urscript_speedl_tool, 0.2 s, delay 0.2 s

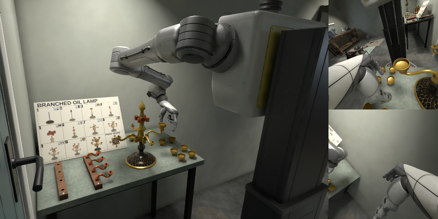R 249 56 1239, 6 100 3, -69 2 72, 104, tips 9 -10 133, 25 112 135, 7 113 135, -11 113 131. L 36 404 1028, -11 96 -28, -90 3 44, 38, tips 12 -13 134, 17 -87 136, 7 -47 73, -11 -44 65. Base. Camera 543, 1 28 96, 100 -5 0

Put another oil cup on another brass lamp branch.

speedl(in_tool([0.000, 0.000, 0.000, 0.00, 0.00, 0.00]), a=5) # right
rq_move(0) # right
set_thumb([0.000, 0.000, 0.000]) # right
set_index([0.000, 0.000, 0.000]) # right
set_middle([0.000, 0.000, 0.000]) # right
set_ring([0.000, 0.000, 0.000]) # right
speedl(in_tool([-0.135, 0.085, 0.069, -0.10, -0.09, -0.56]), a=5) # left
rq_move(159) # left
set_thumb([0.000, 0.000, 0.000]) # left
set_index([0.000, 0.000, 0.000]) # left
set_middle([0.000, 0.000, 0.006]) # left
set_ring([0.000, 0.001, 0.007]) # left
set_base([0.000, 0.000, 0.00])
